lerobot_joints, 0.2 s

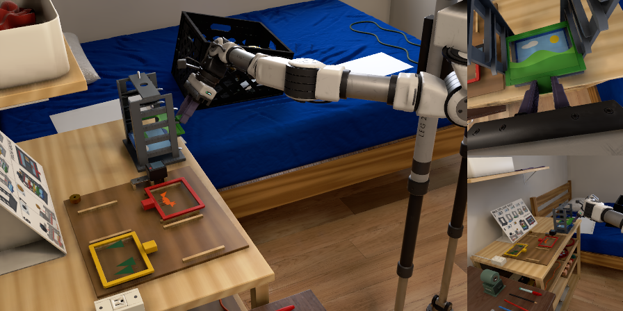R joints 53 94 102 53 120 82 -90, 511 -707 92, 61 -20 -77, -34 -94 -2, 23. Torso joints 603. Base. Camera 1382 549 878, -55 -65 -52, -74 67 -5
{"j1.pos": 52.5, "j2.pos": 94.0, "j3.pos": 102.0, "j4.pos": 53.0, "j5.pos": 119.6, "j6.pos": 81.9, "j7.pos": -90.0, "grip.pos": 21, "t1.pos": 603.5, "forward.pos": 0.0, "left.pos": 0.0, "turn_left.pos": 0.0}

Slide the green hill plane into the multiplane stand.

{"j1.pos": 53.5, "j2.pos": 93.4, "j3.pos": 102.0, "j4.pos": 48.1, "j5.pos": 119.4, "j6.pos": 80.1, "j7.pos": -86.7, "grip.pos": 0, "t1.pos": 603.4, "forward.pos": 0.0, "left.pos": 0.0, "turn_left.pos": 0.0}
